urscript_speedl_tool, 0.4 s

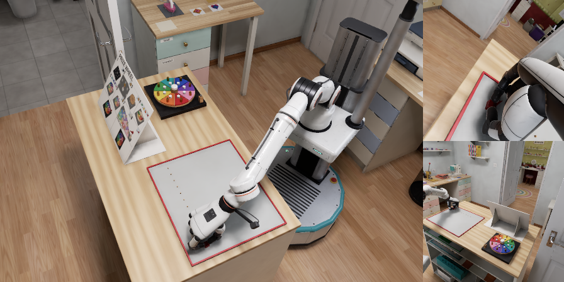R 37 1257 597, -3 100 -1, -90 -4 -44, 3, tips 24 48 154, 27 81 156, 10 64 89, -14 60 80, -31 59 72. Base. Camera 1267, 4 75 66, 100 -5 0

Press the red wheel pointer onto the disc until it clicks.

speedl(in_tool([-0.003, 0.003, -0.056, 0.00, 0.00, 0.00]), a=5)
rq_move(255)
set_thumb([0.000, 0.000, 0.000])
set_index([0.000, 0.000, 0.000])
set_middle([0.000, 0.000, 0.000])
set_ring([0.000, 0.000, 0.000])
set_little([0.000, 0.000, 0.000])
set_base([0.000, 0.000, 0.000])
